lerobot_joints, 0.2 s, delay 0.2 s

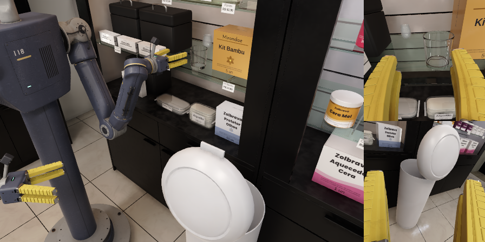R joints -26 39 5 135 96 -30 130, 413 -237 986, 72 69 -7, 69 -71 15, 110. L joints 23 -9 -3 134 -56 -101 -124, 450 421 1180, 20 98 -3, 98 -20 6, 81. Camera 1032 -555 1586, -42 72 -55, 87 49 -2
{"right_j1.pos": -25.5, "right_j2.pos": 39.4, "right_j3.pos": 4.9, "right_j4.pos": 134.8, "right_j5.pos": 96.2, "right_j6.pos": -29.8, "right_j7.pos": 130.4, "right_grip.pos": 100, "left_j1.pos": 23.0, "left_j2.pos": -8.6, "left_j3.pos": -3.1, "left_j4.pos": 134.5, "left_j5.pos": -55.9, "left_j6.pos": -100.7, "left_j7.pos": -124.2, "left_grip.pos": 74}

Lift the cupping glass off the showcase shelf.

{"right_j1.pos": -25.5, "right_j2.pos": 39.4, "right_j3.pos": 4.9, "right_j4.pos": 134.8, "right_j5.pos": 96.3, "right_j6.pos": -29.8, "right_j7.pos": 130.4, "right_grip.pos": 100, "left_j1.pos": 27.1, "left_j2.pos": -10.6, "left_j3.pos": -0.2, "left_j4.pos": 131.4, "left_j5.pos": -66.7, "left_j6.pos": -108.1, "left_j7.pos": -122.5, "left_grip.pos": 73}
